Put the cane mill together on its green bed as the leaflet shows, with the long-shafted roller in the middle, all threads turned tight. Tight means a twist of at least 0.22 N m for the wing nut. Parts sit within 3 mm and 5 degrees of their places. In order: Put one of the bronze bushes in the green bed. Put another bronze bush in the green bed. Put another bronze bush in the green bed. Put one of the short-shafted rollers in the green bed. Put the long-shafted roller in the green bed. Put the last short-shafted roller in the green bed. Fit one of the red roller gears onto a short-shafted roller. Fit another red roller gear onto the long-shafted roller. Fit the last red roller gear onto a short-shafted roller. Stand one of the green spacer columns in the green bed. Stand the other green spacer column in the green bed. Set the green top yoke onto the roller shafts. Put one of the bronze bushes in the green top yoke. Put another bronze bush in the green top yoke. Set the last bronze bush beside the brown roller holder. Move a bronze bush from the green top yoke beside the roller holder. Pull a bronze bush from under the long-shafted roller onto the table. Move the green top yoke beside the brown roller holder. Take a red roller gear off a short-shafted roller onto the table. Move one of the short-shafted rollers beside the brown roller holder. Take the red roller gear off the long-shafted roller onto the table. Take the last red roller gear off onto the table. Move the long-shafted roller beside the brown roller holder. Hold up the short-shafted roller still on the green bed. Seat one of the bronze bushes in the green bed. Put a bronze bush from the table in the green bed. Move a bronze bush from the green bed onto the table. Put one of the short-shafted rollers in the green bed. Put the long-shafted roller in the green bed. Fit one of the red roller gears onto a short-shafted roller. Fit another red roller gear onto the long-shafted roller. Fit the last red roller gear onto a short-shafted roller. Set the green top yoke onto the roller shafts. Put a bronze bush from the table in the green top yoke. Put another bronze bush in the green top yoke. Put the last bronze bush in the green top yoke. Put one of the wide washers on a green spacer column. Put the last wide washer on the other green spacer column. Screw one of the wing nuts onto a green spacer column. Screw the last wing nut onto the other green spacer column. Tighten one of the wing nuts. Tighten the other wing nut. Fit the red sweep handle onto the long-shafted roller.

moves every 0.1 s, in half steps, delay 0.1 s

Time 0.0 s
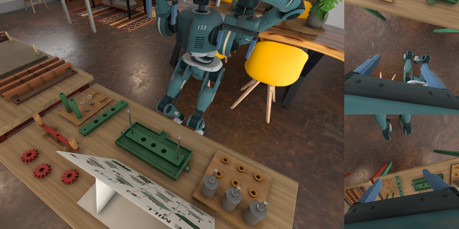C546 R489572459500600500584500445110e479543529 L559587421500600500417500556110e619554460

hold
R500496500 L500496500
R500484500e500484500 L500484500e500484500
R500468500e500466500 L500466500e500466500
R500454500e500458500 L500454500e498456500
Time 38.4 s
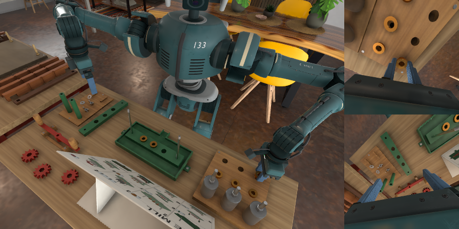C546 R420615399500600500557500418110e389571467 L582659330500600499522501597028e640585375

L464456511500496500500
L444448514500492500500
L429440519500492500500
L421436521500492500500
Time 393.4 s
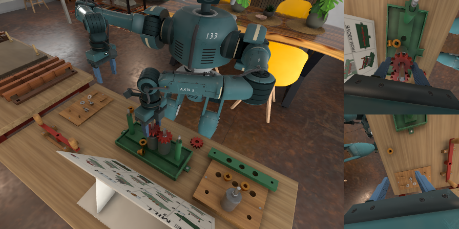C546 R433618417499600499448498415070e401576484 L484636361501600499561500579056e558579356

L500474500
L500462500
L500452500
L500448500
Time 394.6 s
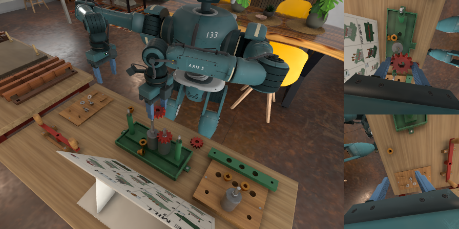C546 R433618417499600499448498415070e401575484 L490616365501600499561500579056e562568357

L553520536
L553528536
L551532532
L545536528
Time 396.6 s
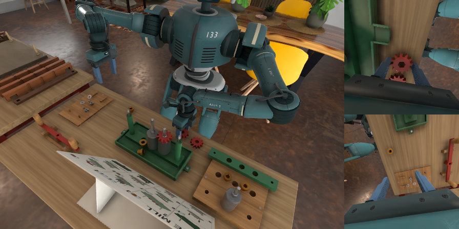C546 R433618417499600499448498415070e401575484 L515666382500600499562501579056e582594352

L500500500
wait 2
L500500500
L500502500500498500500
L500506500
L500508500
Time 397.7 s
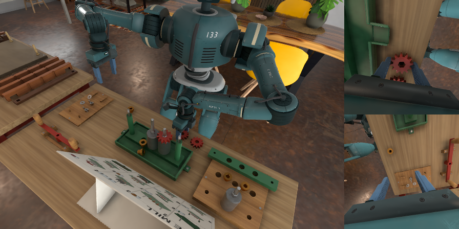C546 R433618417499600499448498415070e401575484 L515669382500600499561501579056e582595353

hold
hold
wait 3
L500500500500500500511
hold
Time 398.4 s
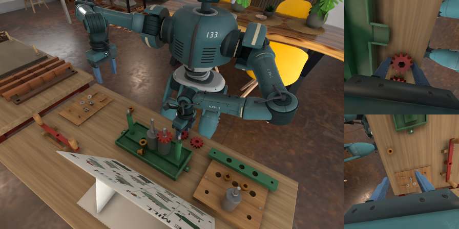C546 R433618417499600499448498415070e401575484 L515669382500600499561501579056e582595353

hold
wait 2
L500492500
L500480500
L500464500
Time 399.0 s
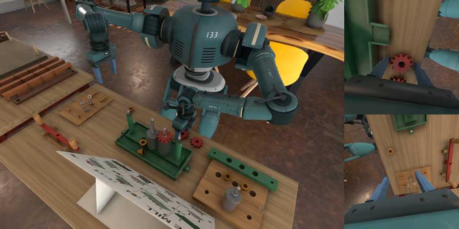C546 R433618417499600499448498415070e401575484 L515668382500600499561501579067e582595353

L500450498
L502442492
L502442488
L501444484
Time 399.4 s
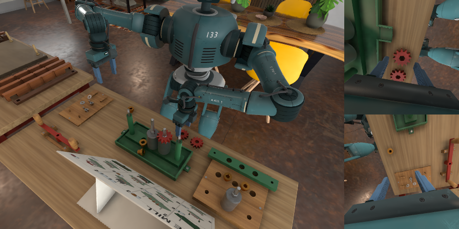C546 R433618417499600499448498415070e401575484 L515658381500600499561501579067e584590352

L501444478500500500503
L501444470
L499442464500498500500
L493444460e508468502
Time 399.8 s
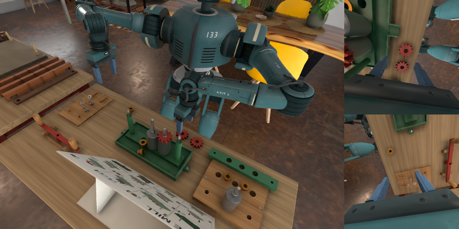C546 R433618417499600499448498415070e401575484 L516646376500600499561501579070e587583352

L488446456e502468502
L482448457e492474502
L477452459500498500500e484476503
L473456461
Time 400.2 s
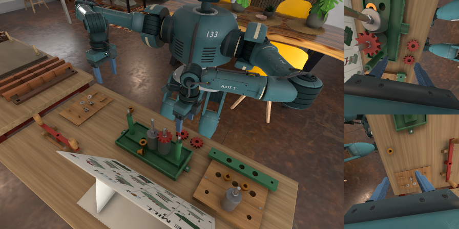C546 R433618417499600499448498415070e401575484 L513634367500600499560501580070e587577352

L469460463500498500500
L465466467
L461474473
L461484479500498500500
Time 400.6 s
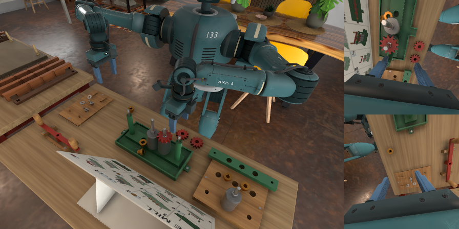C546 R433618417499600499448498415070e401575484 L507625359500600499559501581070e582573353

L461492483
L466502487
L470514491
L476522495498498500500
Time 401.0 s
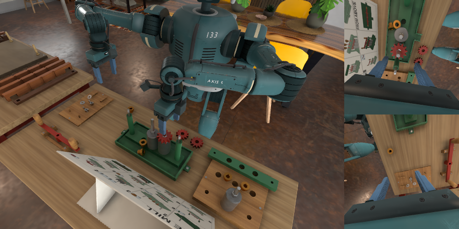C546 R433618417499600499448498415070e401575484 L498623355500600499558500581070e574573354

L484526499
L492522500
L496516500
hold
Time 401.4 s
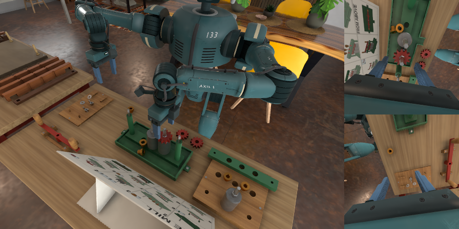C546 R433618417499600499448498415070e401575484 L495628355501600499557501582070e570575354

L500504500
hold
hold
hold
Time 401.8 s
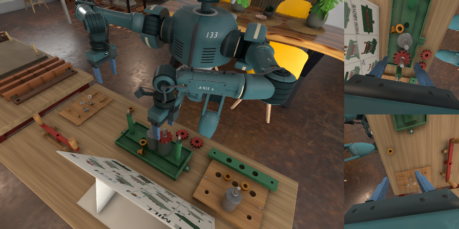C546 R433618417499600499448498415070e401575484 L494629355500600499557501582070e570576354

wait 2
L502506500500502498500
L504516500500504498500
L504526500
L504532500e504510498
L502528500e502504500
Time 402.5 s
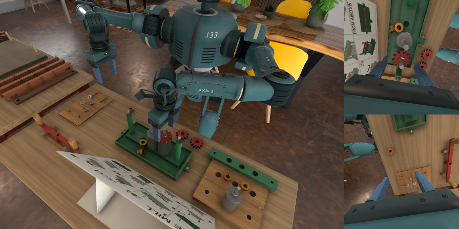C546 R433618417499600499448498415070e401575484 L495632355501600498559501581070e570577354

L500522500e496506500
L498514500e494506500
L498508500e496504500
Le498502500
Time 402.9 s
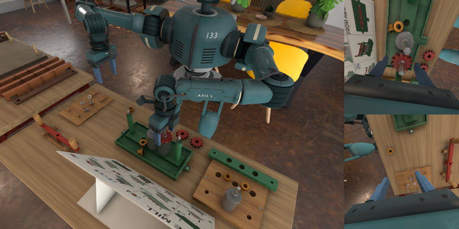C546 R433618417499600499448498415070e401576484 L495637355501600499559500581070e570578353

hold
L500498500500500500460
L502500500500500500460
L500500500500500500460
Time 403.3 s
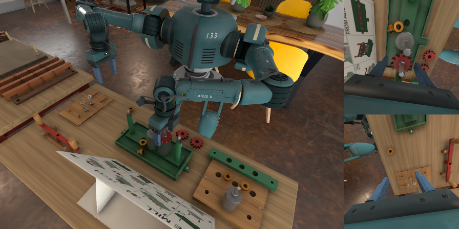C546 R433618417499600499448498415070e401576484 L495637355501600499559500581067e570579353

L500500500500500500460
L500500500500500500490
L500500500500500500490
L500500500500500500490
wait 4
L500498500
L500494500
L500490500
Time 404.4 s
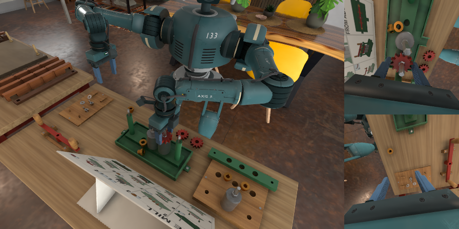C546 R433618417499600499448498415070e401576484 L495637355501600499559500581056e570579353

L500488502
L500488500
L500488500
L500488500
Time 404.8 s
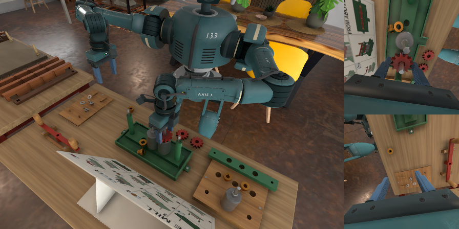C546 R433618416499600499448498415070e401576484 L495635355501600499559500581056e570578354

L500490500
L500494500
L500496500
hold
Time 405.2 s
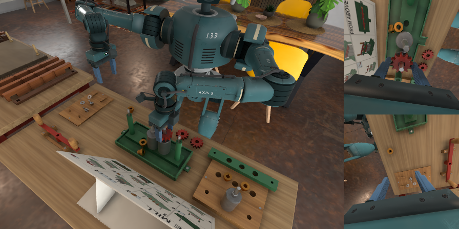C546 R433618417499600499448498415070e401576484 L495634355501600499559500581056e570577354

hold
hold
L500486500
L500472500
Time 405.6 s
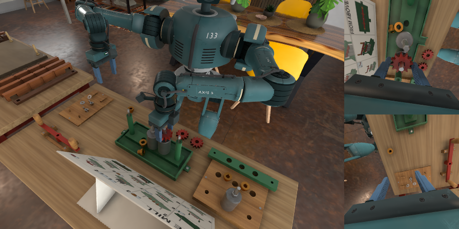C546 R433618417499600499448498415070e401576484 L495633355501600499559500581056e570577354

L500460502
L498454502
L500456504
L504464508
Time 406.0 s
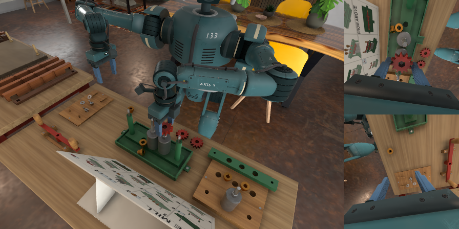C546 R433618417499600499448498415070e401576484 L495625355501600498559501581056e570574354

L511474518
L515484529
L517496541
L516506549
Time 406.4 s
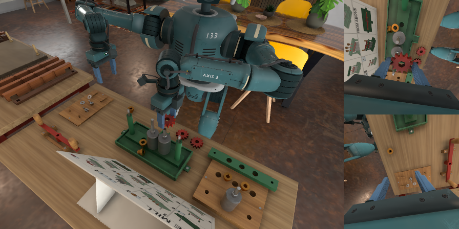C546 R433618417499600499448498415070e401576484 L497620360501600498559501581056e572571354

L512514556e506500498
L506520560e498502498
L500528562e488504500
L496534562e478508503
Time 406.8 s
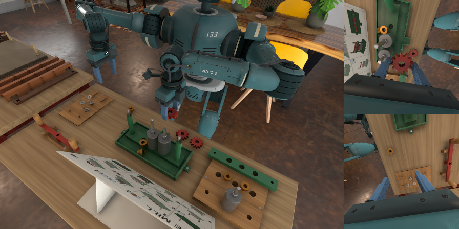C546 R433618417499600499448498415070e401575484 L500624372501600498559501581056e573571354

L492534558
L488538554
L482542553
L480546549
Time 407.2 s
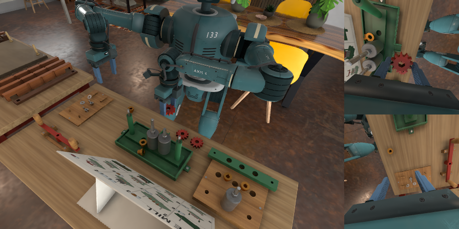C546 R433618417499600499448498415070e401575484 L497633386501600498559501581056e565575355

L480548543
L477550537
L479552529
L481552525
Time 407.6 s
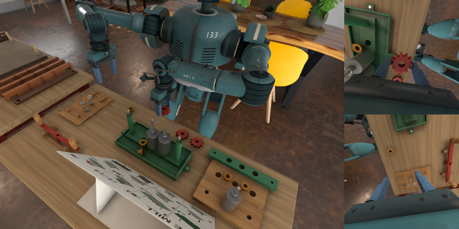C546 R433618417499600499448498415070e401575484 L493643394501600499559500581056e558579356

L483554519
L485556515e478524507
L488560510
L492558508
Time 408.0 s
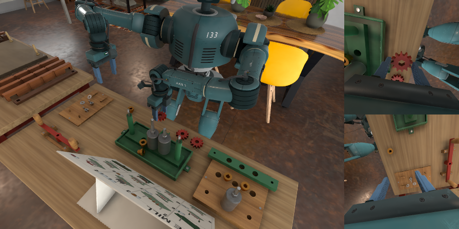C546 R433618417499600499448498415070e401575484 L489657398501600499559501581056e551587359

L496550506
L498538502
L500524500
L500512500
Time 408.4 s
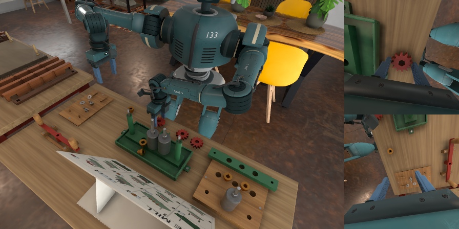C546 R433618417499600499448498415070e401575484 L488665398501600499559501581056e550592360

L500504500
hold
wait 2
L500500498
L498504498500500502500
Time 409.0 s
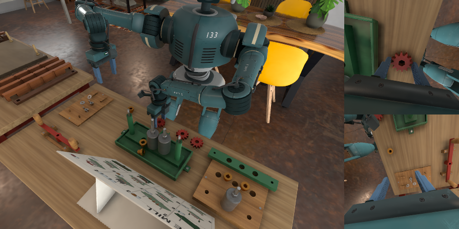C546 R433618417499600499448498415070e401575484 L489667398501600499559501581056e550593360

L498508498
L500500500500500500500
hold
hold
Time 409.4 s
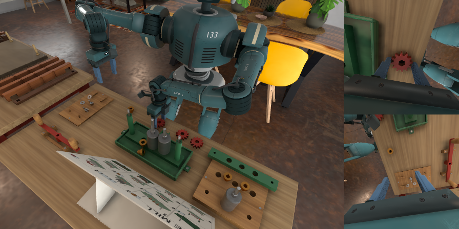C546 R433618417499600499448498415070e401575484 L488667398501600499559501581056e550593360

hold
hold
hold
L500500500500500500512
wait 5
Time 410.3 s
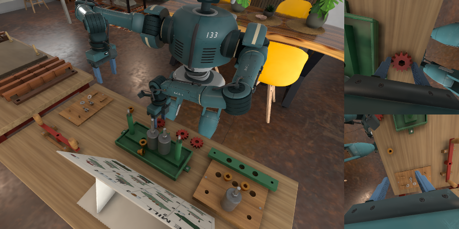C546 R433618417499600499448498415070e401575484 L488667398501600499559501581056e550593360

hold
hold
L500498500
L500488500
L500476500500498502500
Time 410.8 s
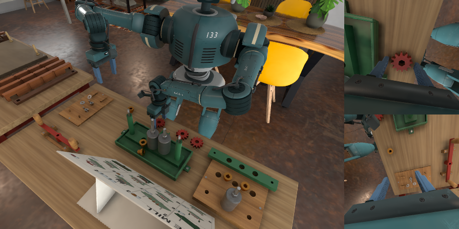C546 R433618417499600499448498415070e401575484 L488667398501600499559501581068e550593360

L504466496500494502500
L510460490500488500500
L515450477500476500500
L519442465500464500462
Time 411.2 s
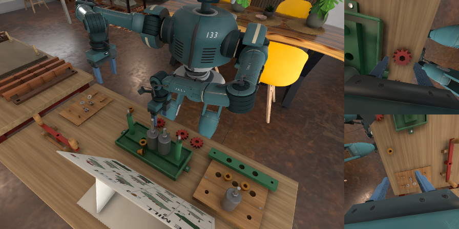C546 R433618417499600499448498415070e401575484 L489660397500600499555501583068e552590359

L518436457502460500500
L516434453502462500500
L512434452500466500500e536460491
L506434452500468500500e528460495
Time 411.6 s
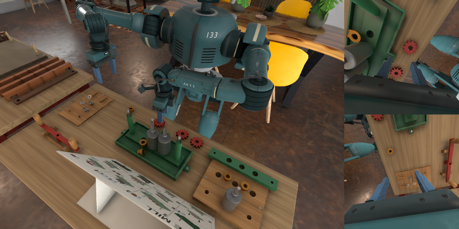C546 R433618417499600499448498415070e401575484 L493646388500600499530501595045e561583355

L500436452500470498500e522464497
L496438452500474500500
L492442452500478500500
L486444454500480500500
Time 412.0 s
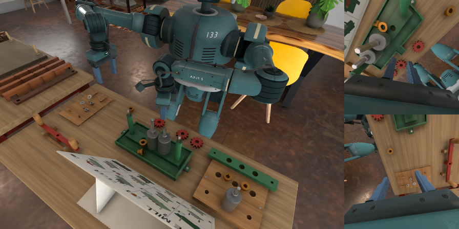C546 R433618417499600499448498415070e401575484 L494632378500600499508501600030e566575355

L482450457500484500500
L479456459500486500500
L477464463500490500500
L473474467500492500500
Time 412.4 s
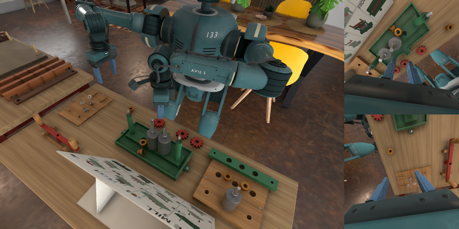C546 R433618417499600499448498415070e401575484 L490621368500600500495500600030e565570356

L475486473498494500500
L477496479
L486504487
L492508494
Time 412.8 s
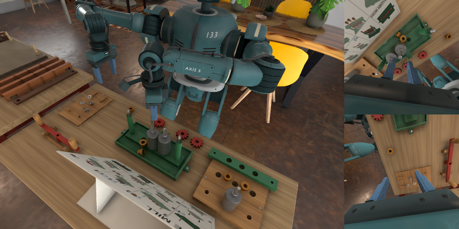C546 R433618417499600499448498415070e401575484 L485617362500600499491501600030e560569357

hold
hold
hold
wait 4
L500510498
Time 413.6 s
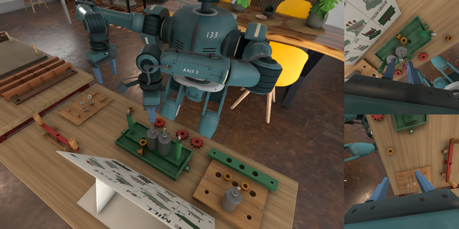C546 R433618417499600499448498415070e401575484 L484618362500600499491501600030e559570358

L502522498502502500500
L502534498e500508498
L500540498e500512498
L500542500
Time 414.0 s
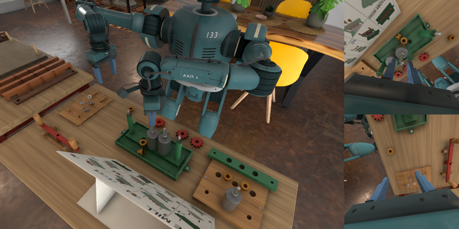C546 R433618417499600499448498415070e401575484 L484624361500600500492500600030e559571357

L500544500
L500546500
L500544500
L500538500
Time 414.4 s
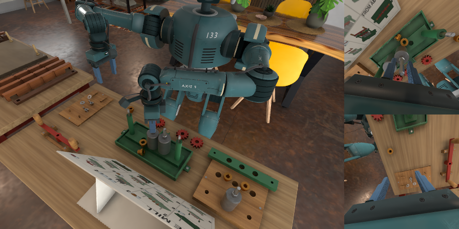C546 R433618417499600499448498415070e401576484 L484633361500600500492500600030e559576356

L500530500
L500522500
L500512500
hold
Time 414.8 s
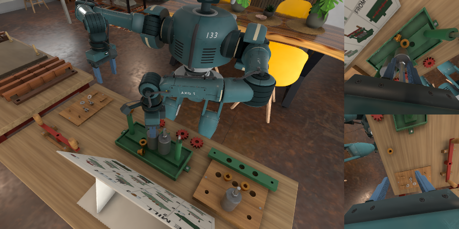C546 R433618417499600499448498415070e401576484 L484639361500600500492500600030e559580356

L500502500
L500500500500500500470
L500500500
hold
hold
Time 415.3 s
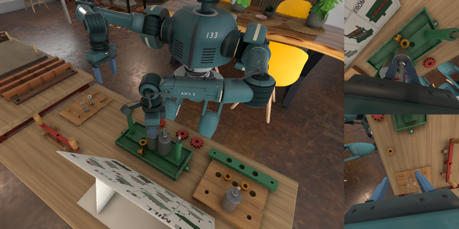C546 R433618417499600499448498415070e401576484 L484640361500600500492500600020e559580356

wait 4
L500498500
L500496500
L500492500
L500486500
L500482500
